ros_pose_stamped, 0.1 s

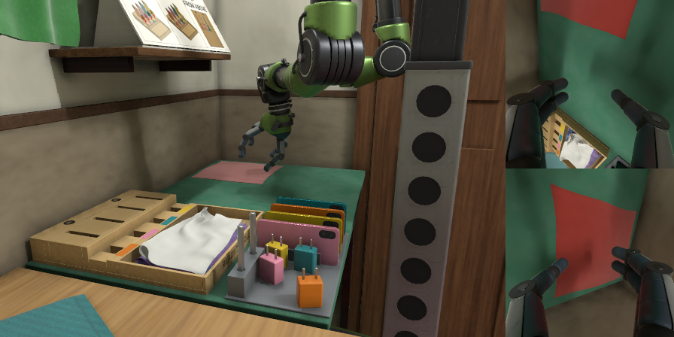R 398 -177 97, 47 17 -87, 81 30 50, 63, tips 0 -41 146, 12 40 147, -12 40 147. L 333 7 100, 47 17 -87, -81 -30 -50, 63, tips 0 41 146, 12 -39 147, -12 -39 147. Base. Camera -154 978 350, 44 -86 -25, -89 -45 -1
right_pose: {position: {x: 0.3979, y: -0.1765, z: 0.0970}, orientation: {x: 0.554, y: 0.792, z: 0.211, w: 0.149}}
right_gripper: {position: 0.0634}
right_thumb: {thumb_x: 0.0000, thumb_y: -0.0408, thumb_z: 0.1456}
right_index: {index_x: 0.0115, index_y: 0.0397, index_z: 0.1466}
right_middle: {middle_x: -0.0115, middle_y: 0.0396, middle_z: 0.1467}
left_pose: {position: {x: 0.3326, y: 0.0072, z: 0.1004}, orientation: {x: -0.792, y: 0.552, z: -0.148, w: 0.213}}
left_gripper: {position: 0.0629}
left_thumb: {thumb_x: 0.0000, thumb_y: 0.0406, thumb_z: 0.1459}
left_index: {index_x: 0.0115, index_y: -0.0394, index_z: 0.1467}
left_middle: {middle_x: -0.0115, middle_y: -0.0394, middle_z: 0.1470}
base: {forward: 0.0000, left: 0.0000, turn_left: 0.000}

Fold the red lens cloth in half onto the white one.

right_pose: {position: {x: 0.3976, y: -0.1768, z: 0.0970}, orientation: {x: 0.554, y: 0.791, z: 0.211, w: 0.150}}
right_gripper: {position: 0.0640}
left_pose: {position: {x: 0.3323, y: 0.0069, z: 0.1005}, orientation: {x: -0.792, y: 0.552, z: -0.148, w: 0.213}}
left_gripper: {position: 0.0632}
left_thumb: {thumb_x: 0.0000, thumb_y: 0.0409, thumb_z: 0.1459}
left_index: {index_x: 0.0115, index_y: -0.0398, index_z: 0.1467}
left_middle: {middle_x: -0.0115, middle_y: -0.0397, middle_z: 0.1471}
base: {forward: 0.0161, left: -0.0132, turn_left: -0.100}
